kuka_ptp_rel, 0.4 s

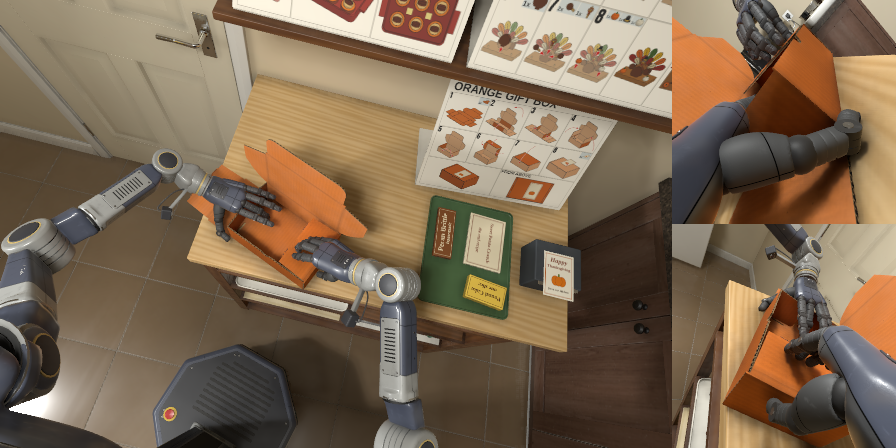R joints 44 56 -69 83 96 -75 -51, 480 -80 987, -7 25 -97, 16 96 23, 58, tips 15 34 125, 21 106 124, 4 108 125, -12 107 122, -28 104 102. L joints 49 57 -83 56 129 -68 -105, 542 146 906, 18 -49 -85, -2 86 -50, 61, tips 94 -38 85, 24 -138 104, 4 -90 130, -17 -144 98, -41 -119 90. Torso joints 632. Base. Camera 269 -149 1876, 35 9 -93, 47 -88 9

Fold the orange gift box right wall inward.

R: PTP_REL {A1 -9.01, A2 6.50, A3 -1.25, A4 -9.16, A5 1.08, A6 -6.61, A7 6.74}
R: GRIP(58.0)
L: PTP_REL {A1 0.06, A2 0.00, A3 -0.03, A4 0.13, A5 -0.03, A6 0.06, A7 0.07}
L: GRIP(62.1)
